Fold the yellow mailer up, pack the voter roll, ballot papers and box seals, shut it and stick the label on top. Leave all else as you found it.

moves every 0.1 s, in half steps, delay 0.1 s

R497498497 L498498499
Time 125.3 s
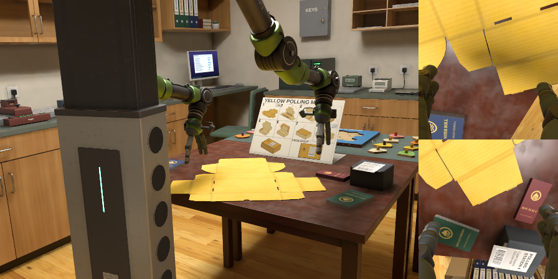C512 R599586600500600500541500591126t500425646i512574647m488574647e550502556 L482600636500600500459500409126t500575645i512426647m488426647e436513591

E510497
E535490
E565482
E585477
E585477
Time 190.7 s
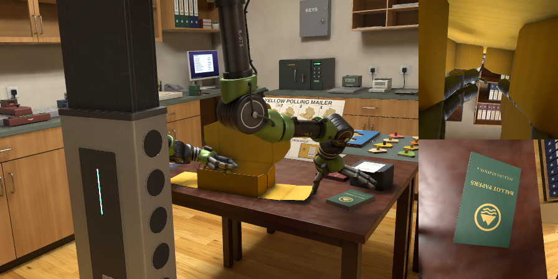C512 R603613557544589512576470442126t500401630i512602629m488600630e519537500 L517608616582524448552504585025t500521646i512479647m488480647e430536574

R473456517492500505500t500494494
R472462519492500505500t500493493 L495508492
R477474515t500492492
Rt500491492
Rt500490491 Li500501500
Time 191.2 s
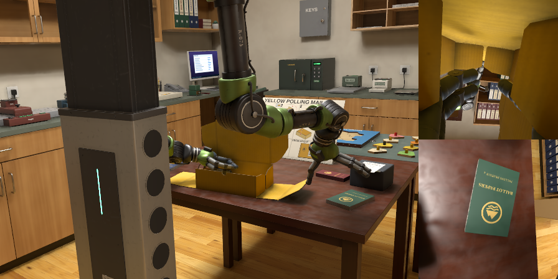C512 R600605560542591506576469443126t500401630i512602629m488600630e518537500 L517608616583523449552504585026t500521645i512478647m488480647e430536574

Rt500490491
Rt500492492
hold
Li500501500
Rt500496496 Lt500500501
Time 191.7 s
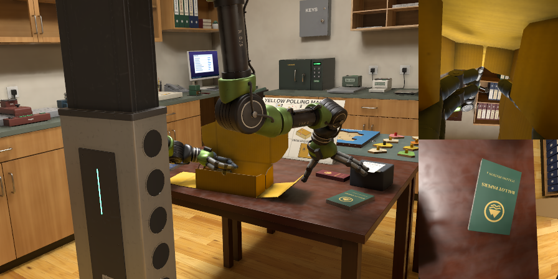C512 R599605561541591506577469443126t500395625i512602629m488600630e518537500 L517608616583524449552504585025t500521645i512479647m488480647e430536574

hold
R489510505499500503500t500497496 L495506492498500494500
R475530514499498506500t500499499 L495508492500500493500i500501499
R462548522499498506500t500500499 L495508492502500492500
R453558526498496508500 L496510491503500491500
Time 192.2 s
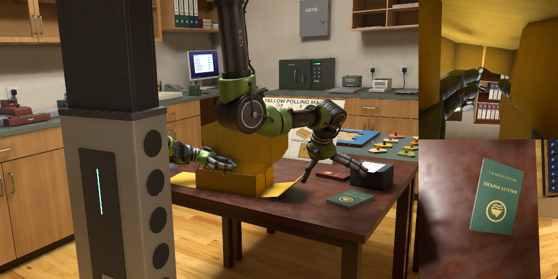C512 R598606561540591506577470443126t500395625i512602629m488600630e518537500 L517608616583524449552504586025t500522646i512479647m488480647e430536574

R453550526t500499499
R459534522 Lt500500499
R467520519t500496496 Li500499501
R472510516
R477500513
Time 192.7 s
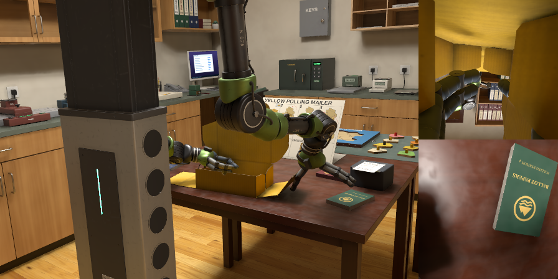C512 R590615566536593506579472445126t500395625i512602629m488600630e518537501 L517608616583524450552501586025t500522645i512480646m488480647e430536574

R482488509
R487472506
R489456505
R489446505
R489440505
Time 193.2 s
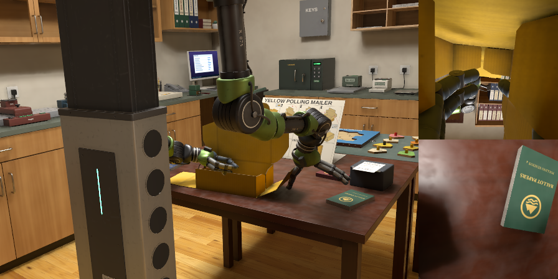C512 R586612568537593506579472445126t500398627i512602629m488600630e516538500 L517608616583525450552501586025t500522645i512480647m488480647e430536574

R484442508
R477444513t500496496
R469448518 Lt500500501
R461452521
R466464517
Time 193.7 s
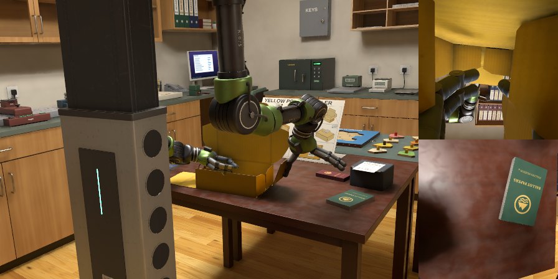C512 R583601570537593506579472445126t500398627i512602629m488600630e514538498 L517608616583525450552501586025t500522645i512480647m488480647e430536574

R476478511t500495495 Lt500499500
hold
hold
R498498501
hold
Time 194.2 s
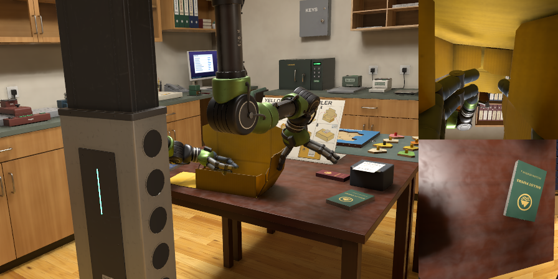C512 R579597572537593505579472445126t500398627i512602629m488600630e513538497 L517608616583525450552501586025t500522646i512480647m488480647e430536574

Rt500497497i500499501m500499501 Li500499499
R490492507503500505500t500509506i500490506m500490506 Lt500499499
R479484516508498512500t500513509i500487508m500487508
R468474524511496517500t500513509i500488508m500488508
R461466528511496517500t500511508i500489507m500489507
R456466528510496515500t500512508i500488508m500487508 Li500499501
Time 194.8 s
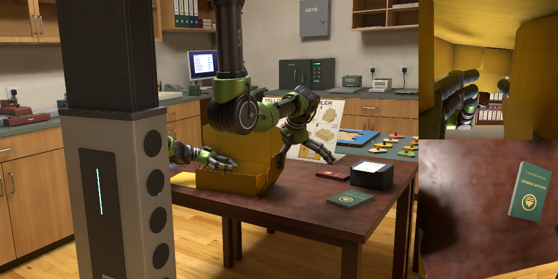C512 R576595574532594509581477445126t500410636i512591636m488590637e513538497 L517608616583525450552501586024t500521645i512480646m488480647e431536574

R454468528509496513500t500511507i500487508m500487508
R454478528509496513500t500511505i500488507m500489506 Lt500501500
R457488526510496512500t500511502i500488504m500489503
R465498523510496512500t500512500i500488502m500489501
R472506519510496512500t500511499i500488500m500487500 Lt500500501
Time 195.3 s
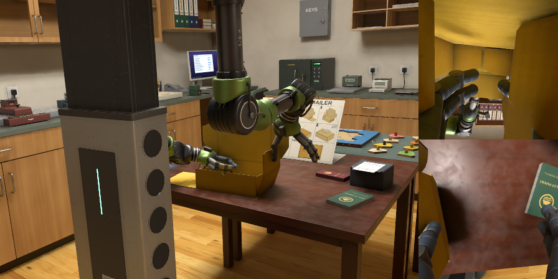C512 R568590580523596515584488446126t500429646i512574646m488573646e513538497 L517608616583525450552501586025t500522645i512479647m488480647e430536574

R475510516510496512500t500511500i500488500m500488500
R479510516510496512500t500512500i500488500m500488500
R482512516509496511500t500512500i500488500m500488500
R483512518509496511500t500511500i500488500m500488500
R483512518509496511500t500511500i500488500m500488500
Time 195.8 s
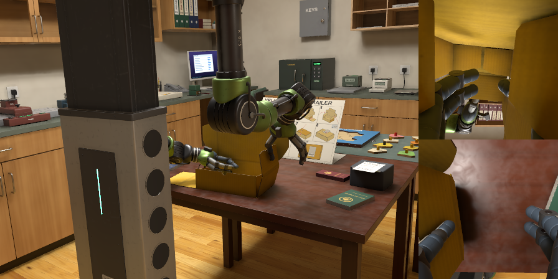C512 R563592584515596522586499448089t500448646i512555647m488554647e513538497 L517608616583525450552501586026t500522646i512479647m488480647e430536574

R484512515509496511500t500505500i500488500m500489500
R484512515508496512500t500505500i500495500m500495500 Lt500499499
R485514514508496512500i500495500m500496500
R487516516509496511500t500503500i500498500
R487516516510496512500t500507499i500494500m500494500
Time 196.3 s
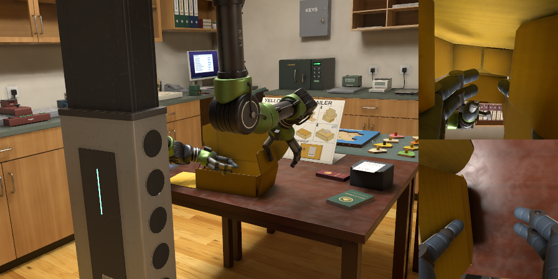C512 R560594587507596528587509451065t500459646i512542647m488541647e514538498 L517608616583525450552501586025t500521645i512479647m488480647e430536574

R487516516510496512500t500512498i500491499m500490499
R488518515509496511500t500498500i500499500m500499500
R489520517509496511500t500493501m500503500
R490520514512496511500t500490501
R490520514512494511500t500492500
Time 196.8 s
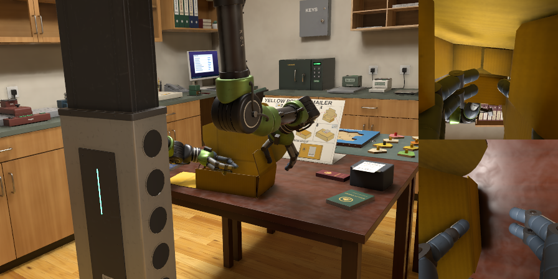C512 R557598591498594535587519454055t500464645i512537646m488536646e516538500 L517608616583525450552501586025t500521645i512479647m488480647e430536574

R492518513513494513500t500494500 Lt500500501
R493518514512494511500
R493518514514494510500 Lt500500501
R494518516514494510500
R492518517514494510500t500494501
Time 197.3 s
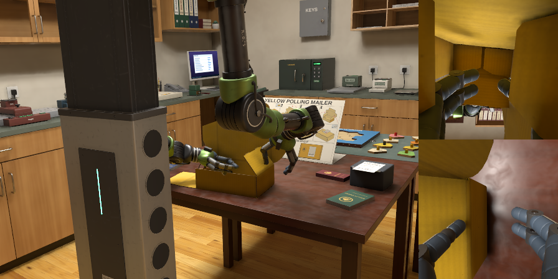C512 R556600593489590542587529459061t500461645i512538647m488539646e518537502 L517608616583525450552501586025t500522646i512479647m488480647e431536574

R492516517514494510500t500494501
R492516517512496511500t500494501 Lt500500499
R491514515512496511500t500494501
R490512514511494510500
R488510515513494508500t500497500
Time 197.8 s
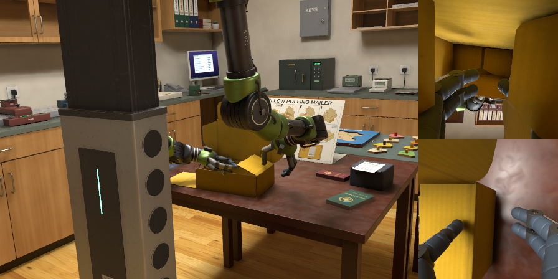C512 R555603596479584551585541467064t500458646i512538647m488539646e522537506 L517608616583525450552501586025t500521646i512479647m488480647e430536574

R487508516513494508500t500499500
R485506517512494507500t500501500
R482502516510496505500
R482500516508496502500t500502500
R478498517507498500500t500503500
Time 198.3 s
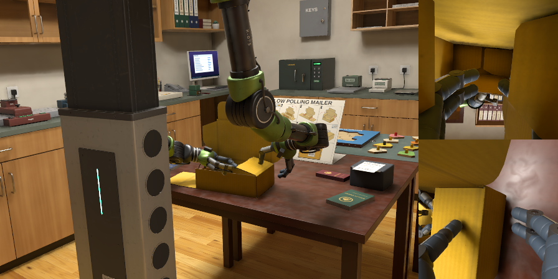C512 R553604599472578557584549474065t500456646i512538647m488539646e525536508 L517608616583525450552501586025t500522645i512479647m488480647e430536574

R478498517506498498500t500503500 Li500500499
R476498518504498499500t500503500 Li500500499
R481498515504498499500 Li500500499
R488500510 Li500499501
Rt500501500
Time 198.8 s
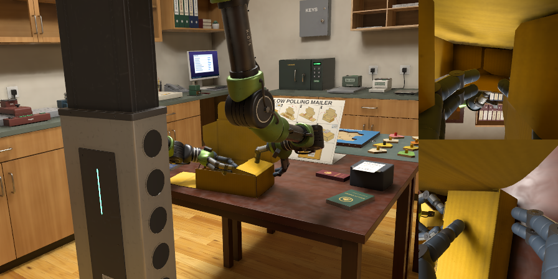C512 R549604602471575559584550478062t500460646i512538647m488539646e525536509 L517608616583525450552501586025t500522645i512480646m488480647e430536574

hold
hold
R496502501498502497500t500502500i500499500m500499500
R488510500487512480500t500509500i500491500m500491500
R482520498475524459500t500512500i500488500m500488500
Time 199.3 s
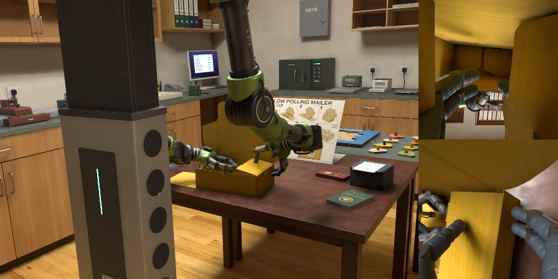C512 R548604603471575560584550478061t500461646i512538647m488539646e525536509 L517608616583525450552501586025t500522645i512480647m488480647e430536574

R479530497469532446500t500512500i500488500m500488500
R484534494467532443500t500512500i500488500m500488500 Lt500500501
R488538493471530445500t500504499i500497499m500497499
R491542494473528451500t500502499i500497499m500497499 L493510490i500499500
R493544493477526458500
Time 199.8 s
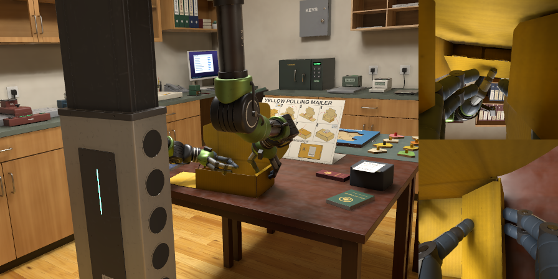C512 R546610602510589545588513455037t500472645i512526647m488527647e515538499 L517608616583525450552501586025t500522646i512480647m488480647e431536574

R497542495480522463500t500505499i500495499m500495499
R498538494486516471500
R502532496490512478500 Lt500500499
R504524495495508484500t500504500i500497500m500497500
R507514496499504491500t500505500i500496500m500496500
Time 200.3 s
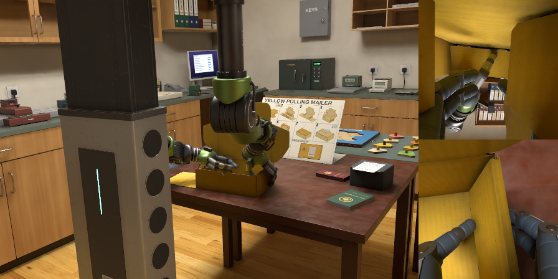C512 R546618601534589531582489444030t500476644i512522646m488523645e513538497 L517608616583525450552501586025t500522646i512479647m488480647e430536574

R507504496502500499500t500505499
R508500495505496504500t500504499i500496500m500496500
R509498496507494510500t500505499i500496500m500496500
R509496496507494510500t500506499i500496499m500496499
Rt500507498i500496499m500496499 Lt500499500
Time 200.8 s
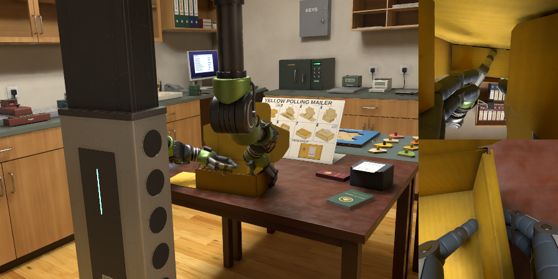C512 R548619600534588533582489444022t500479644i512518646m488518646e513538497 L517608616583525450552501586025t500522645i512479647m488480647e430536574

Rt500508498i500495499m500495499 Li500500499
Rt500508498i500495499
Rt500508498i500495499m500495499
Rt500508498i500495499m500495499 L500500500500500500500
Rt500508497i500494498m500493498
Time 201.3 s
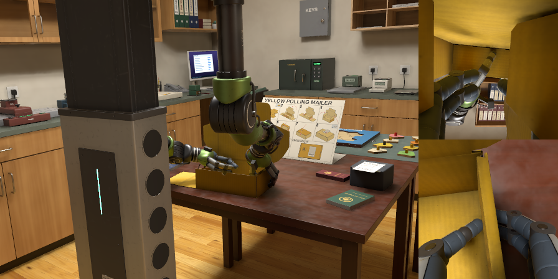C512 R548618600531588535583493445010t500486643i512512645m488513645e513538497 L517608616583525450552501586024t500521645i512480646m488480647e430536574

Rt500508498i500492498m500492498 L499498498i500499501
Rt500507497i500491497m500491497 Lt500501500i500500501
Rt500508497i500491497m500491497
Rt500509496i500490496m500490496
Rt500510496i500489496m500489496
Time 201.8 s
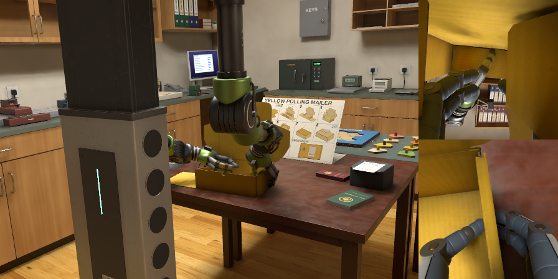C512 R549618600531588535583493445005t500489643i512511645m488511645e513538496 L517608617583526450552501586025t500522645i512479647m488480647e430536573

R494500499499502498500t500509497i500490497m500490497 L492504488496500493500
R492500498497502495500t500507498i500492498m500492498 L487508480494500487500
R493500497498502497500t500505498i500495498m500494498 L486510478494500487500
R498500497501498502500t500502499i500496498m500496498 Lt500499501
R502498496507494507500t500499500i500499499m500499499 L491510487496500493500
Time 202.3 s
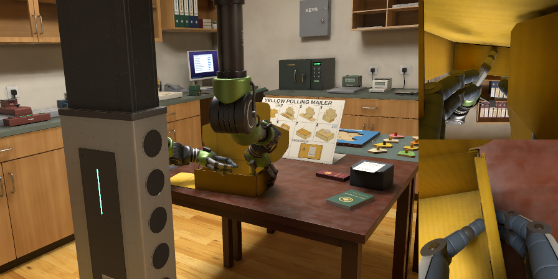C512 R548618600533588534583491444005t500488643i512510645m488511646e513538496 L517608615584522450552499586025t500522645i512480647m488480647e430536574

R505496497508494509500t500497501i500501500m500501500 Li500499500
R505496497507494507500
Rt500501500 Li500498500
Lt500500499
Rt500504499i500499500m500499500
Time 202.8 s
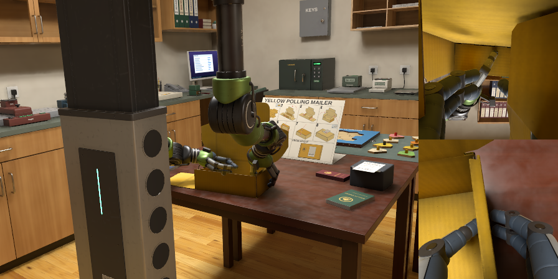C512 R548618599527588538585497447009t500485645i512511645m488511645e513538496 L516608615583522449552499585024t500521646i512481647m488480647e431536575

Rt500505498i500498499m500498499 Li500497500
Rt500505498
Rt500499501i500504501m500503501
Rm500504502 L499500498500500500500i500497500
Rt500499502i500504502
R499500498
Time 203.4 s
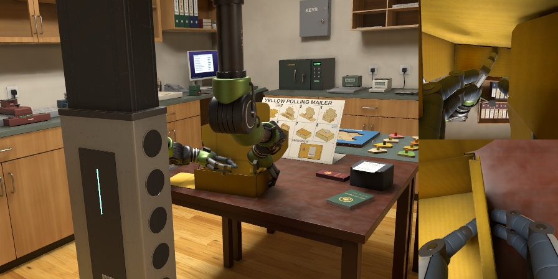C512 R549618599527588539585497447012t500484645i512513646m488513646e513538496 L517608615583524449553499585025t500521645i512479646m488480647e430536574

hold
L498500497
Rt500502499
Rt500503499i500497500m500497500 Li500501500
R499500498504496499500i500495500m500495500 L499504496496500498500
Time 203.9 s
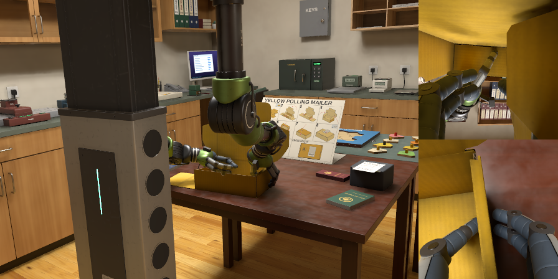C512 R548618599527588539585497447013t500484646i512514647m488514647e513538496 L517608616583524449552499585026t500521645i512478646m488480647e430536574

R502500499509494496500i500495500m500495500 L499506496494500499500
R501500497514492493500i500495500m500495500 Li500501500
R501502497516496492500i500495500m500494500 Li500501500
R499502498518498491500i500499499m500499499 Li500502501
R499502498518500491500t500511496i500493497m500494497
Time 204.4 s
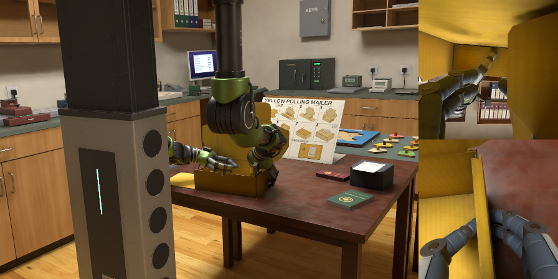C512 R549618599529584546587498450007t500484646i512509647m488508647e512537494 L517608616583524449552499585025t500521645i512479646m488480647e431536575

R499502498518500491500t500520490i500486493m500487493 Lt500501500
R499502498516500492500t500526486i500480490m500480490 Li500501500
R499502498512500492500
Ri500481490 Li500500499
R499500498503500498500
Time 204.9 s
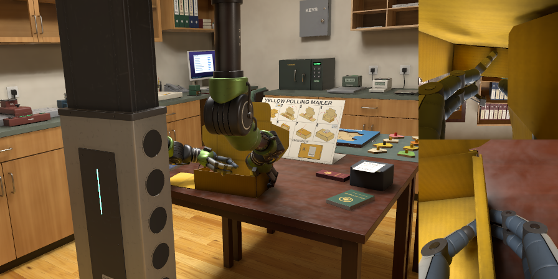C512 R549618599533577554587498450003t500487645i512508646m488508646e510537491 L517608616583524449552499585025t500522645i512480647m488480647e431536575

Lt500499501
Li500499500
hold
Lt500499500
Li500499500
R501500497
Lt500500499
hold
Lt500500499
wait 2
R499502498503500498500t500522489i500482491m500484492
R497504499507500496500t500518492i500486493m500487494
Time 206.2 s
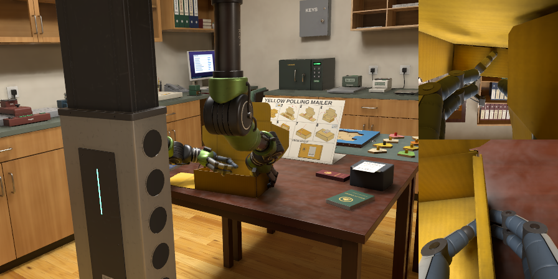C512 R549618599533577555587498450003t500487645i512507646m488508646e510537491 L517608616583524449552499585025t500521645i512479646m488480647e431536575

R496504498513500494500t500515494i500488494m500489496
R496506498516500492500t500512495i500489495m500491497
R498506497518500491500t500511496i500490495m500492497
R498506497520500490500t500510496m500492497 Lt500500501
R498508497521500489500t500509496i500491495
